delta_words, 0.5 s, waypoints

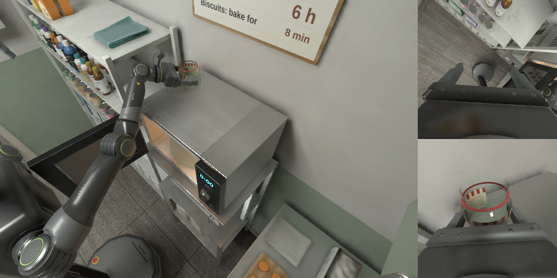R -83 538 763, 89 31 33, 35 0 -94, 89. L -804 427 749, 23 96 16, 96 -20 -19, 110. Camera 2011, -1 79 62, 100 2 0

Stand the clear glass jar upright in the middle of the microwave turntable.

R left 20 up 40 near 8 tipaway 0 close 15 L right 0 tipaway 0
